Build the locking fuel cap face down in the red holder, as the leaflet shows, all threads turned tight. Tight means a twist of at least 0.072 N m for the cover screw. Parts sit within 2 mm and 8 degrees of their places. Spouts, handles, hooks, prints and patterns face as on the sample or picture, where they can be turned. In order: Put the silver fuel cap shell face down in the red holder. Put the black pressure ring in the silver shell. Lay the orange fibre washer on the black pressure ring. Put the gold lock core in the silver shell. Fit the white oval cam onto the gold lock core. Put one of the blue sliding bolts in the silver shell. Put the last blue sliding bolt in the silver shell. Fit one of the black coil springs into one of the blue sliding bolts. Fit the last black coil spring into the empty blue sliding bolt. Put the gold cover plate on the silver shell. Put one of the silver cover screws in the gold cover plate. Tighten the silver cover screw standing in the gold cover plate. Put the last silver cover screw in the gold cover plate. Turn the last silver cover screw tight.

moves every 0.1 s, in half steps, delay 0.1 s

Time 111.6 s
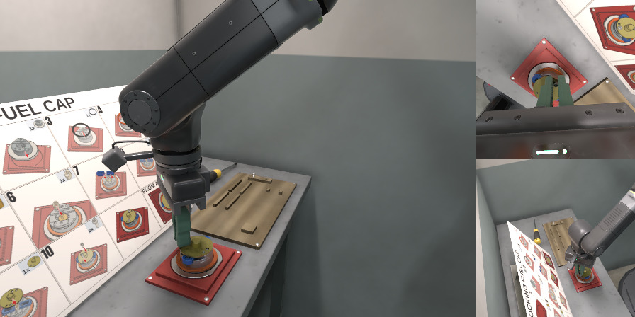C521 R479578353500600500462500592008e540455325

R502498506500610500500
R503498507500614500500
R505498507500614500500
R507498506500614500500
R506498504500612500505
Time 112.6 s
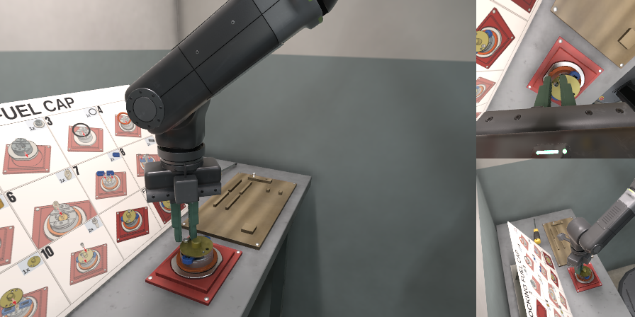C521 R480578355500600500593500536013e540454327

R498498494501390502500
R498498494501388502500
R500498494500386500500
R500498494500386500500
R502498495500390500494
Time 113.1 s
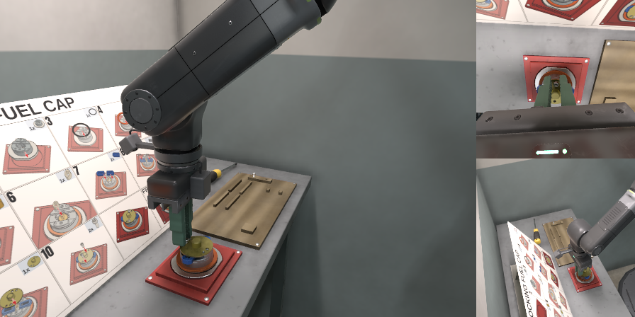C521 R479579354500600500515500599013e540455326

R502498495502408499500
R503498497502432499500
R503498497500464500500
R504498499498488501500
hold
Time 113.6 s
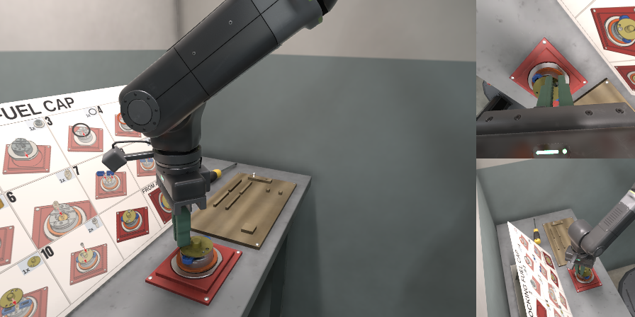C521 R479578353500600500454500589008e540455325

hold
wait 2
R501498502500526500500
R501498504500556500500
R502498506500584500500
R502498506500604500500
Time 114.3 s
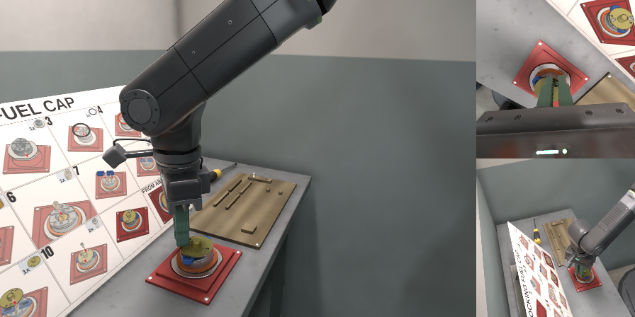C521 R479578353500600500472500596008e540455326

R503498507500612500500
R505498507500614500500
R507498506500614500500
R506498504500612500505
R508498503500604500500
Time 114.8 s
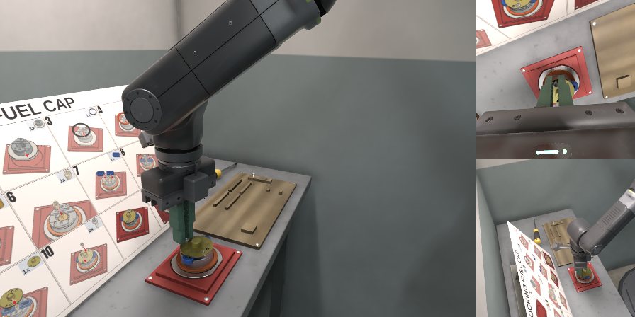C521 R480578355500600500569500572008e540455327

R507498502500584500500
R503498501500514500500
R499498498500442500500
R497498497500404500500
R497498497500392500500
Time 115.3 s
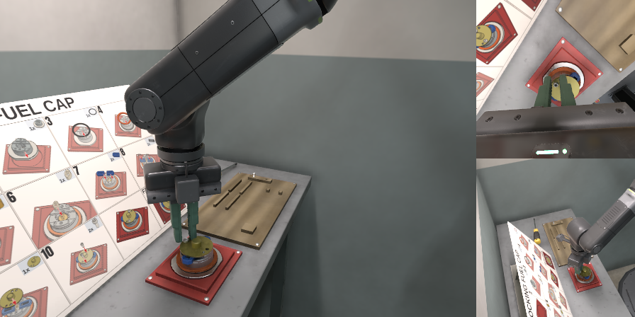C521 R480578355500600500593500536013e540455327

R499500496500388500500
R500500494501386502500
R500498494501386502500
R502496493500388500494
R504498494500396500500
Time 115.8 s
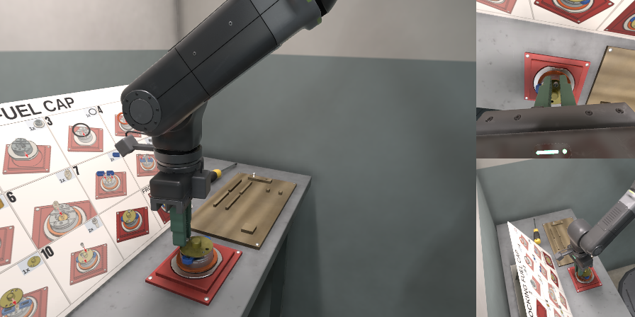C521 R479579354499600500516500599013e540455326

R504498494500416500500
R502498499500484500500
R501498504500556500500
R502498506500596500500
R502498506500610500500
